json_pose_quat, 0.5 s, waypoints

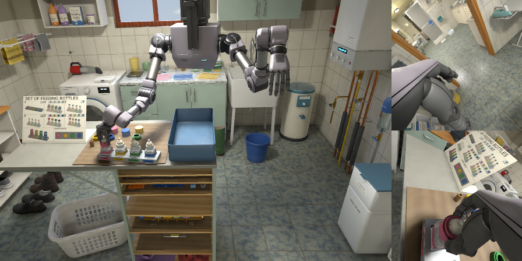R 518 -443 104, 0 -1 -100, -53 -85 0, 48, tips 15 15 124, 23 78 126, 5 78 125, -12 43 56, -28 40 51. L 593 425 471, 0 0 -100, -100 0 0, 96, tips 15 12 123, 26 -105 124, 5 -106 125, -16 -106 122, -40 -102 103. Base. Camera 1714 310 851, -87 -17 -47, -18 98 -3
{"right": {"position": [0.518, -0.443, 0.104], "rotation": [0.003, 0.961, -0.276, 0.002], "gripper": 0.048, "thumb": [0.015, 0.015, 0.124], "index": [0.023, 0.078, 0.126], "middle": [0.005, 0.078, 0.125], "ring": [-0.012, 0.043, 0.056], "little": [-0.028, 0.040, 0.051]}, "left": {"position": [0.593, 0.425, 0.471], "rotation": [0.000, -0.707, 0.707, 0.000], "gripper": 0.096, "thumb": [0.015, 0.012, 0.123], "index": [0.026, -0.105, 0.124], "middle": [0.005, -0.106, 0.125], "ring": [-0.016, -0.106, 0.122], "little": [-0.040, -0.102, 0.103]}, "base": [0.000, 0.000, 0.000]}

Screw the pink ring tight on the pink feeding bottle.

{"right": {"position": [0.518, -0.444, 0.104], "rotation": [0.000, 0.942, -0.335, -0.001], "gripper": 0.033, "thumb": [0.020, 0.038, 0.119], "index": [0.022, 0.066, 0.123], "middle": [0.005, 0.067, 0.122]}, "left": {"position": [0.592, 0.424, 0.471]}, "base": [0.000, 0.001, 0.000]}
